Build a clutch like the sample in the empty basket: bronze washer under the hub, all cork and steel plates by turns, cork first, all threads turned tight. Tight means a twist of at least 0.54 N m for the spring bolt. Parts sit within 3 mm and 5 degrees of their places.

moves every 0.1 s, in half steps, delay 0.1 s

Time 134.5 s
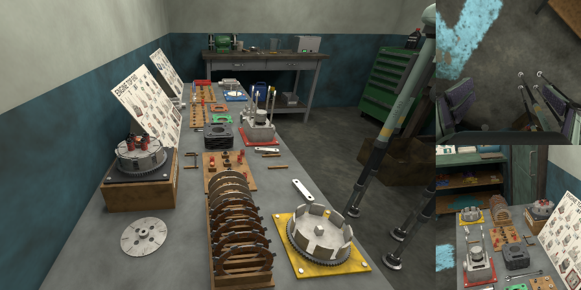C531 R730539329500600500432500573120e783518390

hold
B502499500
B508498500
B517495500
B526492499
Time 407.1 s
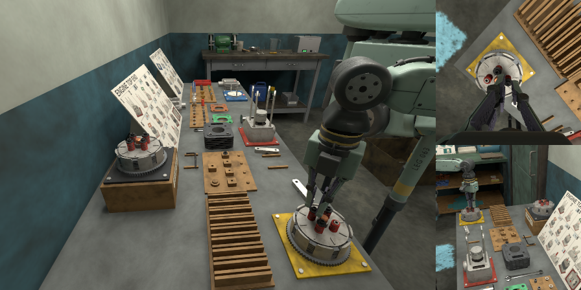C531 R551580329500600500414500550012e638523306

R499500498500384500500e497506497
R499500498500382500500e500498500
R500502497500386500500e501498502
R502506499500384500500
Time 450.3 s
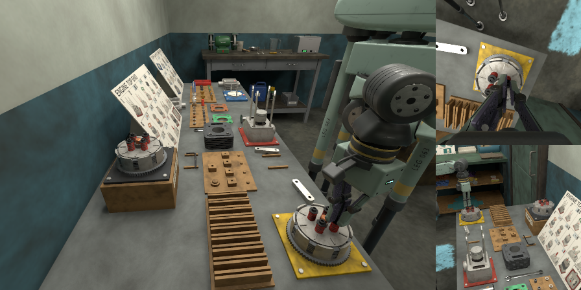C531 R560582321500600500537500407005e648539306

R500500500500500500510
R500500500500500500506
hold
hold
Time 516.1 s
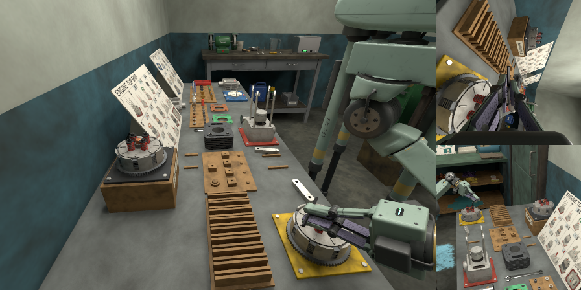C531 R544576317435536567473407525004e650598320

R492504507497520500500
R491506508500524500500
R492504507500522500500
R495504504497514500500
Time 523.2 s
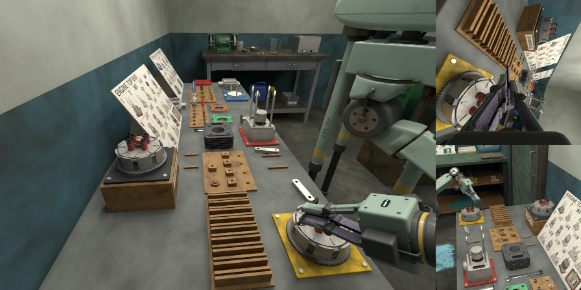C531 R544577318446549569465413534004e650585312

hold
R497500503500510500500e491488489
R494500505500518500500e475486480
R492502507499522498500e464490476
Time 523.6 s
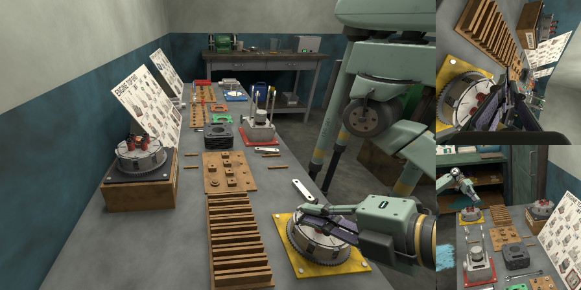C531 R543577318450549571466413536004e649584311

R491500508499524498500e461490476
R491500508498524501500e463488479
R492500509498522501500
R492500509500522500500
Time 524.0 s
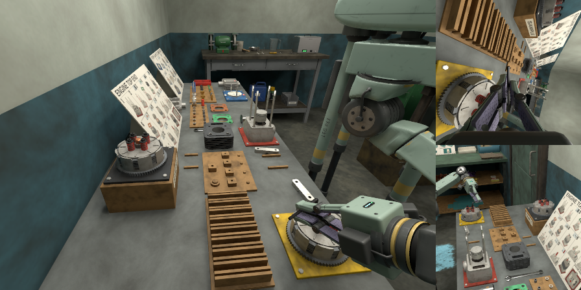C531 R541577320463550578473413542004e641581306

R492502509500524500500
R492502512501524502500
R492502512501524502500
R493502514498526501500
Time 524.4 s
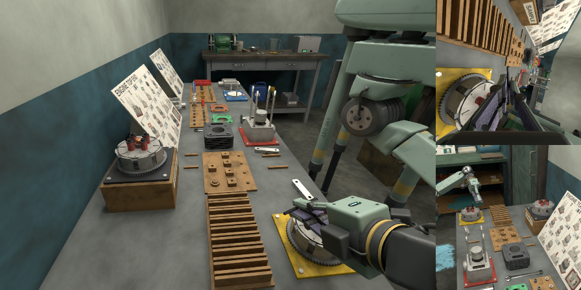C531 R540577321477549584479413545004e633580303

R492502515498526501500
R493502516500524503500
R493502516500524503500
R495502512500516503500
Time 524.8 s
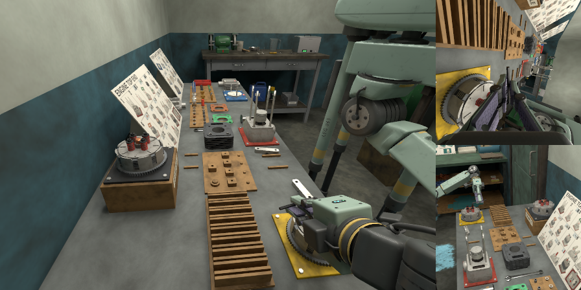C531 R539577323491549587487413548005e625578300

Re496498498
hold
hold
hold
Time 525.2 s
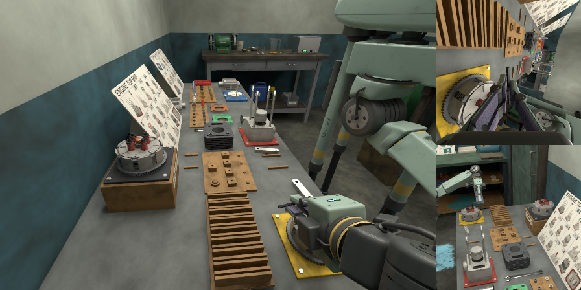C531 R539577324495549587489413549005e622577299

R498502504500496503500
R500502500500488503500
R502502499500486503500
R502502496500488503500
R500502497500492503500
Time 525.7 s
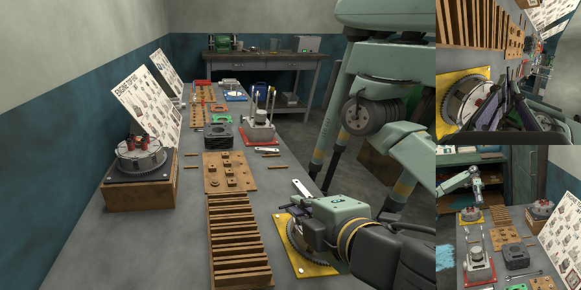C531 R539577323489549586486413548004e625578300

R500502500498496501500
hold
hold
R500500500
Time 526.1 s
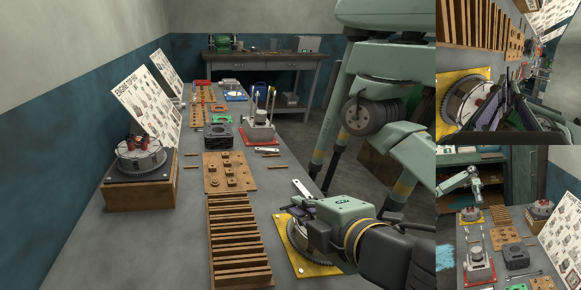C531 R539577323486549586485413547004e627578300

R498498501498502501500
R500496503
R498494501
R498490501
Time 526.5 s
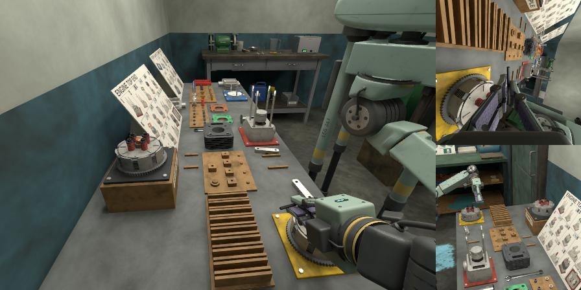C531 R539577323487550586486414548004e627578300

R500500500500500500500
hold
hold
hold
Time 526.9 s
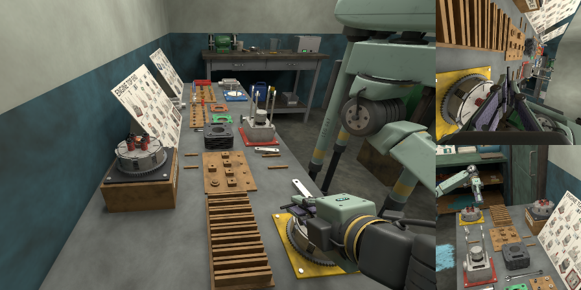C531 R540577323487550585486414549004e627578300

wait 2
R498500501
R497500500504500499500
R497502500506500495500
R496502498509500492500
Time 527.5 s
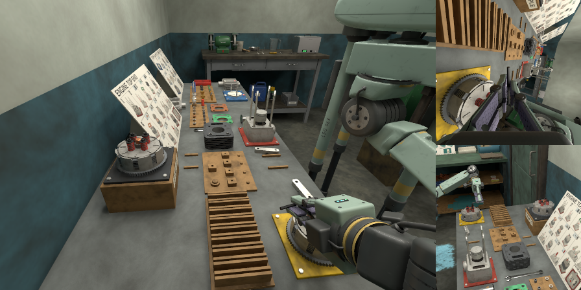C531 R539577323488549586485413547004e626578300

R496502498509500492500
R497498500
R500492500
R500490500
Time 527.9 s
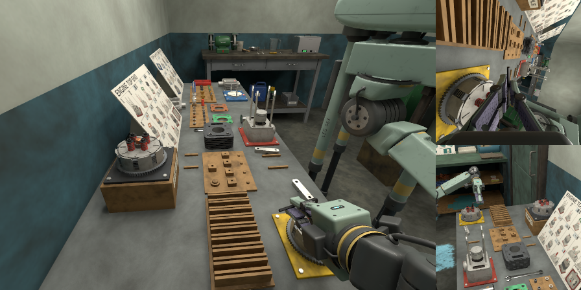C531 R539577323490546588482412544004e625579300

R500500500502500499500
hold
hold
hold
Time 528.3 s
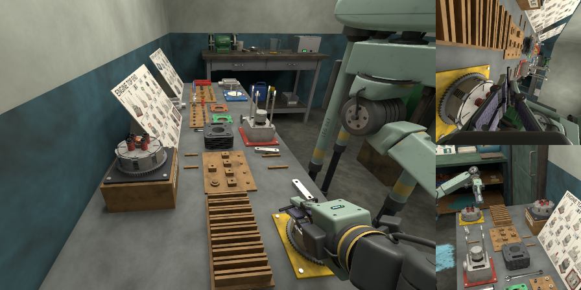C531 R539577323490546588482412544004e625579300

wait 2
R498498501502498499500
R497494500
R499490498
R500488500
R498484501
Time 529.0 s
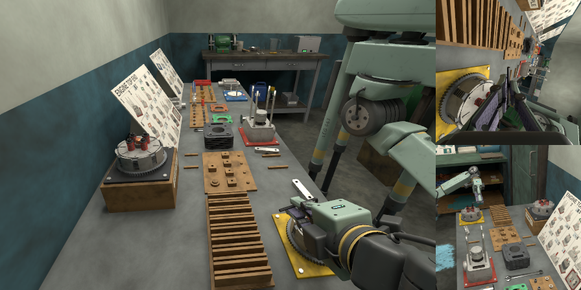C531 R539577322490546588482412544004e625579300

R498482501
R498484501
hold
hold
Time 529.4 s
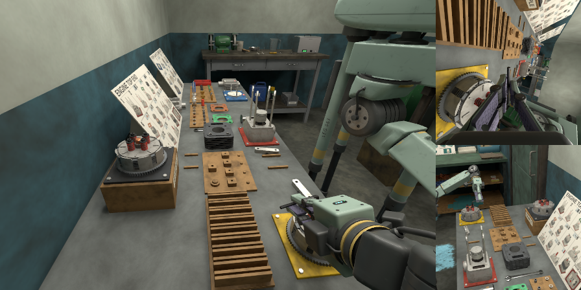C531 R539575322490547588482412544004e625578299

hold
R498498501
R498502501
R500504500
R500504500
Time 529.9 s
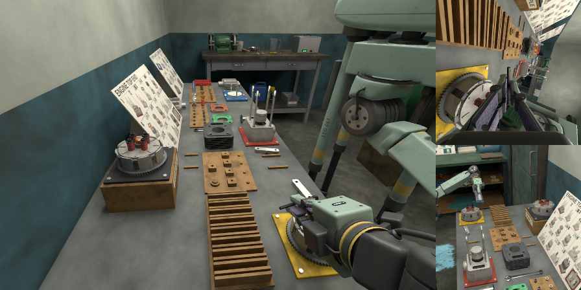C531 R539576323490546588482412544004e624578300

R498502501
R498502501
R500502500
R500504500
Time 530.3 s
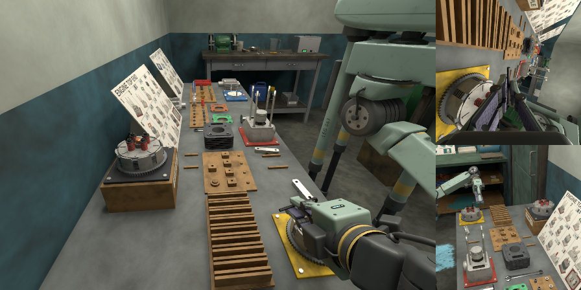C531 R539577323490546588482412544004e625579300

hold
hold
hold
R499502498500496500500
R500502497500492500500
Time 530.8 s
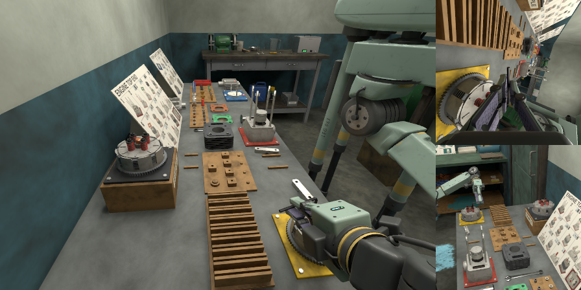C531 R539578323490545589481412543004e624580300

R502500496498490501500
R502500496498492501500
hold
R500500500500498500500
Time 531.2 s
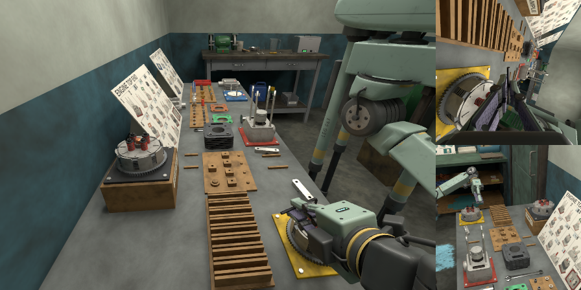C531 R539578322485546588478412542004e627580301

hold
R500500500
hold
R500498497504496502500
R502498496508494503500
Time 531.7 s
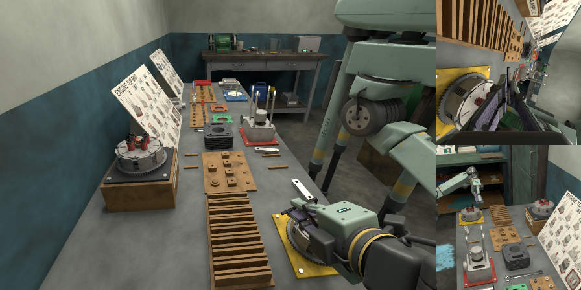C531 R539578322484546588477412542004e628581301

R500500494511494501500
R500502494512494495500
R497502497506496492500e504492499
R497500500495498491500
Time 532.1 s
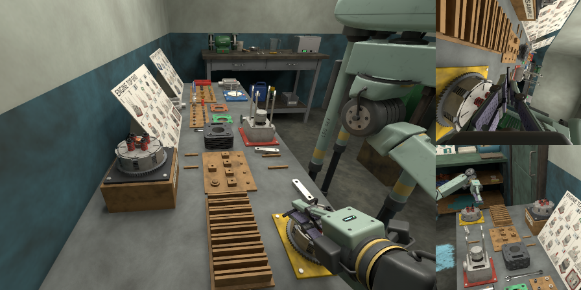C531 R540578321480539590475409534004e629583302

R498498504486502493500
R498496507482504497500
R501492507484506503500
R502490506491504511500
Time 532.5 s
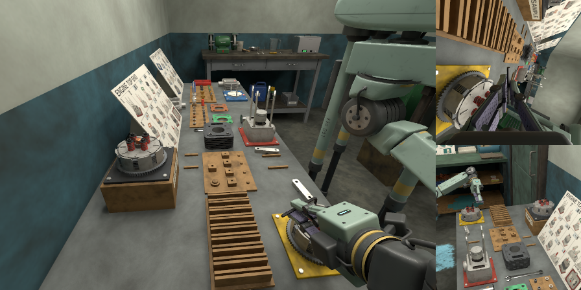C531 R539577321483547587472413541004e629578301

R503494500502502514500
R503498497510502512500
R500502497513502502500
R497504497510500494500
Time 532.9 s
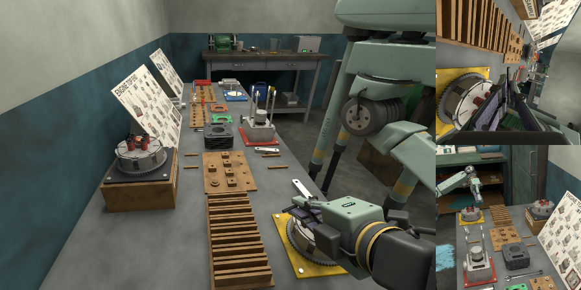C531 R540576322481546587480412542004e629580301

R497502497506500492500
R500500500
R501500502500500500500
R500500500
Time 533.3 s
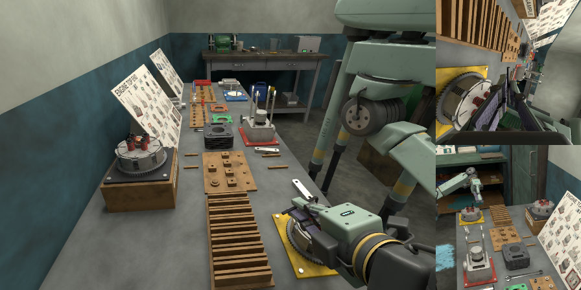C531 R539577321483542589477410537004e628581301

R500498500
R503488497500498500500
R508478493498492501500
R517482483496482501500e538490507
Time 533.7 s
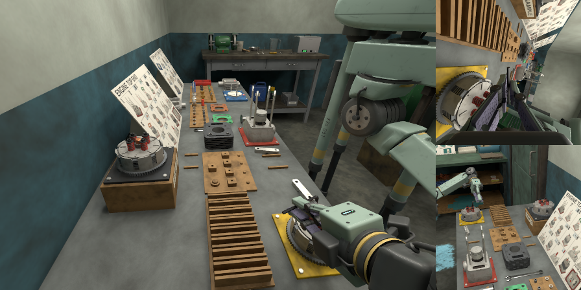C531 R540576321482542589477410537004e628581301

R526492475496476501500e557496517
R531496471497472503500
R533498471496470501500
R532498473496472501500
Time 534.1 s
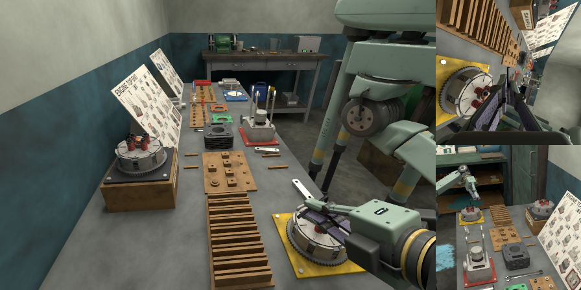C531 R545573316467544583472411536004e639580305

R532498475496474501500
R523504483497482500500
R514508488497488500500
R508508493
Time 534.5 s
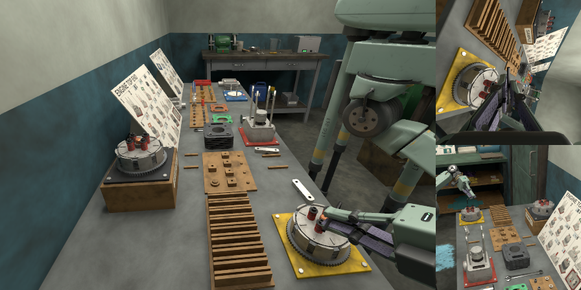C531 R551573311452546574466412533004e649582311

R503502497500498500500
R500500500
hold
R500502500
R500508500498500501500e504498502
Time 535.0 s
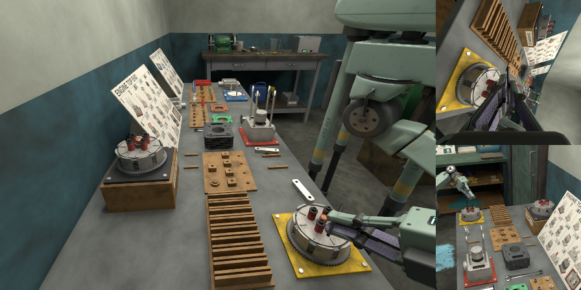C531 R552574311450547573465412532004e651583312

R499514498498502501500
R499514498
R500512500
R501508502
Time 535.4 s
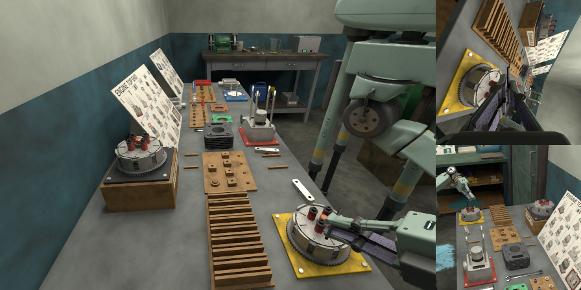C531 R552576310450547573466412533004e651584312

hold
hold
R497500503498508501500
R492500507498518501500
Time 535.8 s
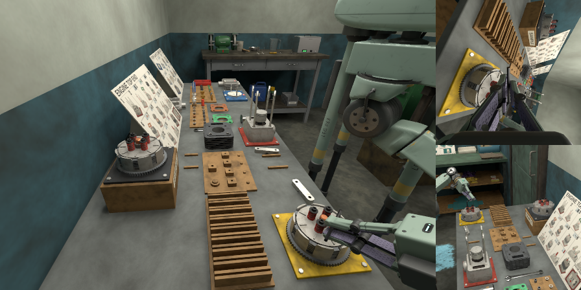C531 R552577310450547573466412533004e651584313

R491502508500524500500
R491502508500524500500
R492502509498522501500
R492500509498522501500
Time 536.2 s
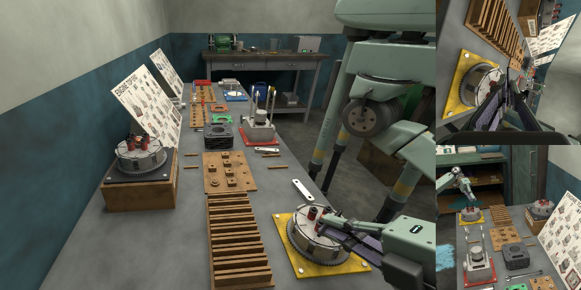C531 R550577312462546580471412537004e644583308

R492502512500524500500
R492502512500524500500e465486480
R492502512498524501500
R492500515498524501500
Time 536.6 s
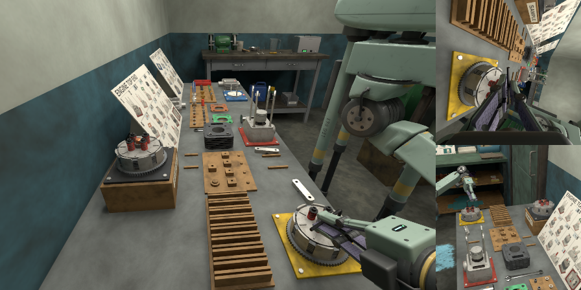C531 R549577313476546585478412542004e637581304

R493502516498524501500
R493502516498526501500
R493502516498526501500e470478486
R494502518500524503500e477466485
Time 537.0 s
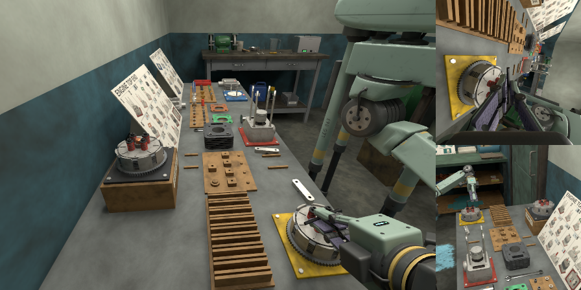C531 R548577315490547588485412545004e629578301

R495502515500516503500e488478492
Re495492497
hold
hold
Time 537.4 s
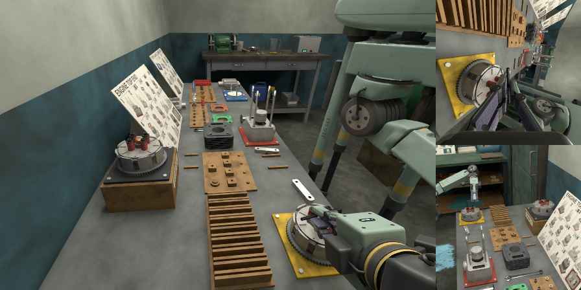C531 R547577316500547588489412547004e626573299

R500502506500494503500
R500502500500486503500
R502502499500484503500
R502502496500486503500
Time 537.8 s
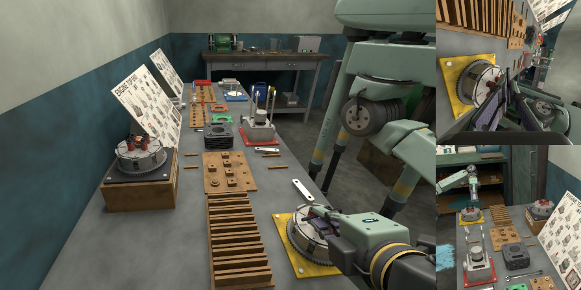C531 R548577316496547588487412546005e629573299

hold
hold
R498502501500498500500
hold
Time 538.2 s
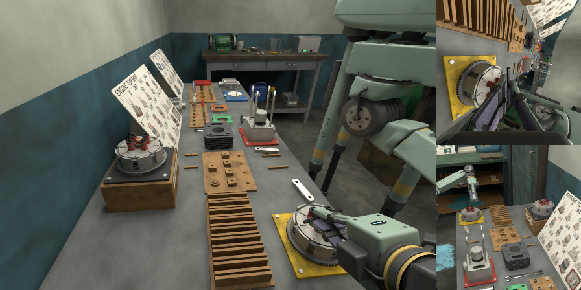C531 R548577315490547588485412545004e631574300

hold
R499502498506496500500
R499502496511494498500
R500504494513492494500
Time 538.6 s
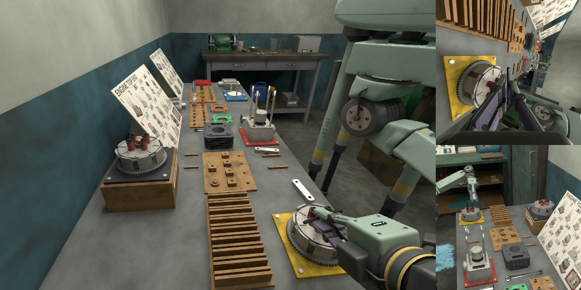C531 R548577315489545588484411544004e632575301

R498504494513492491500
R497502497506496489500
R496500501498500489500
R497498505489502494500
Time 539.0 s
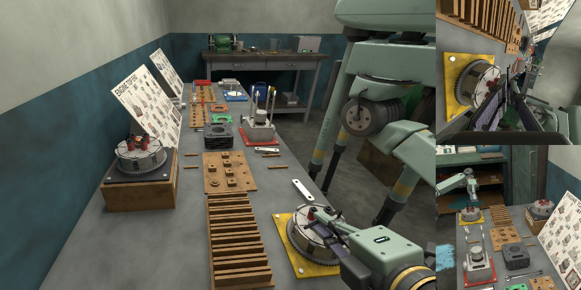C531 R548578314488539591477409535004e631577301

R498494507485504497500
R502492506487504506500e506482498
R503492503493504514500
R503492500502502514500
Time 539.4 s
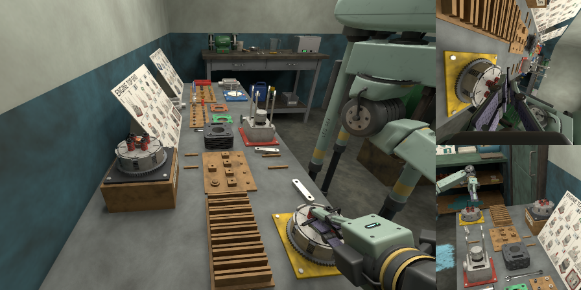C531 R547577315491547588476413544004e631573300

R503496497508500509500
R500500497510500502500
R499502498509500498500
R499502498505502496500
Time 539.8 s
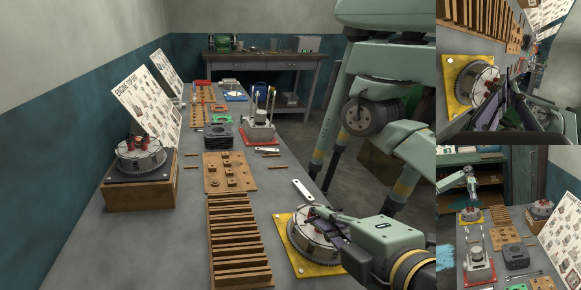C531 R548576315488543590483410541004e632575301

hold
hold
hold
R500484500
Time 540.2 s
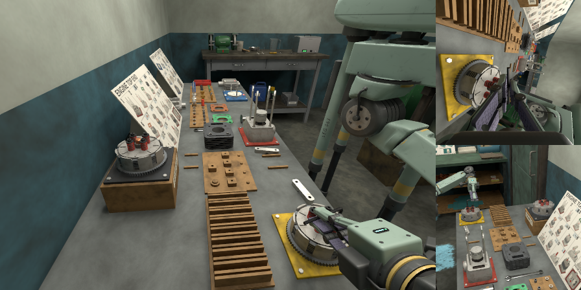C531 R548576315490541590482410539004e631575300

R497470505500498500500
R480470523500494500500
R460474542498488501500e500488497
R442482561498482501500e502490499
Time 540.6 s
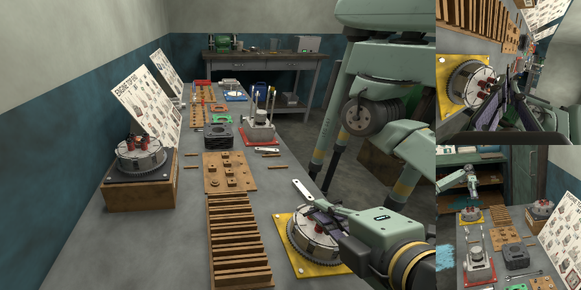C531 R546572317488542590481410539004e630573300

R429488574498478501500e500500500
R423492579498476501500e493502498
R422494578498476501500e489500496
R425496578498476501500e483498496
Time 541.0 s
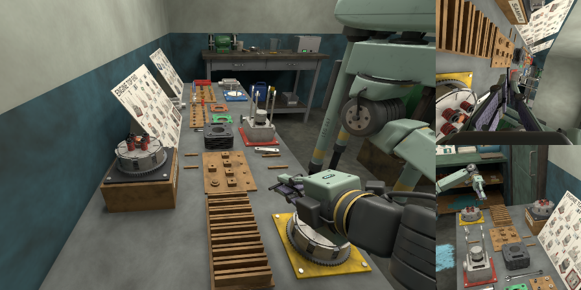C531 R531569332475544587476411538004e629572299

R425502578498478501500e476494494
R426510577498482501500e469494492
R428520575498486501500e458496491
R426526577498488501500e452498491
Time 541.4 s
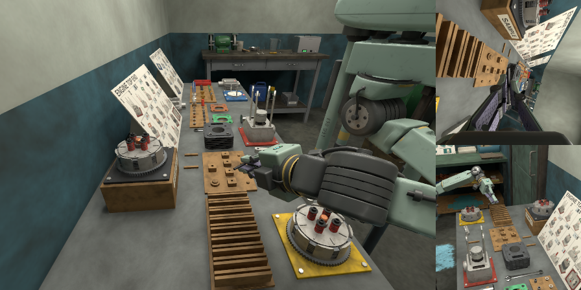C531 R515569348463545581470411535004e623570297

R428530575498488501500e448494492
R429530574498488501500e444490493
R429530574500490503500e435486495
R437530565500490503500
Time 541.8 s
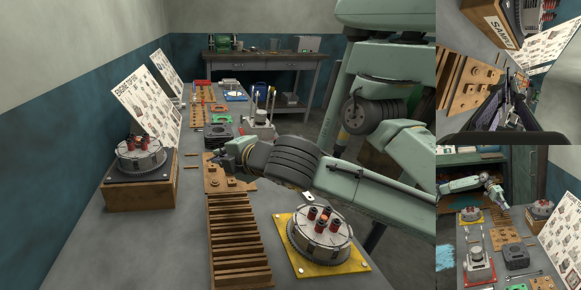C531 R499575365456546577468412534004e611568295

R449532554498492501500
R466536534
R482542516500496500500
R494546505
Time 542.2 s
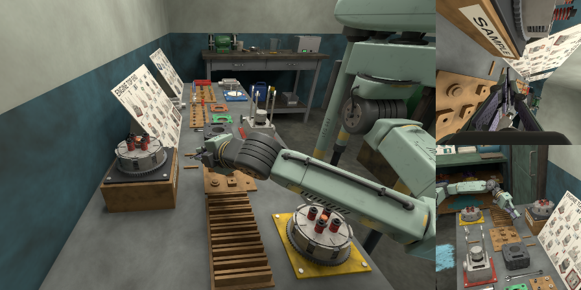C531 R488582376453546575467412533004e599567295

R498542501e503516503
R500524500
hold
hold
